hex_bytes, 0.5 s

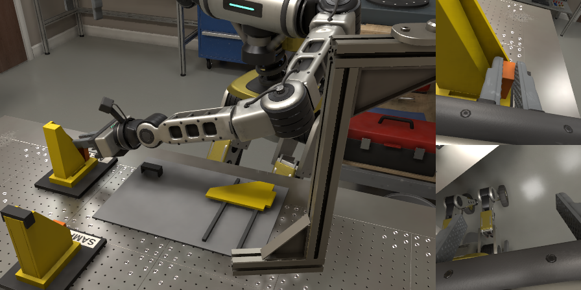R -332 303 1102, 0 100 0, -75 0 66, 110. L -317 544 877, -88 33 34, 36 1 93, 15. Base. Camera 1422, 0 53 84, 100 0 0

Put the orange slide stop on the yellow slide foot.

8008008008008008000007FA7F98047FF7EB7F9BA9800800800
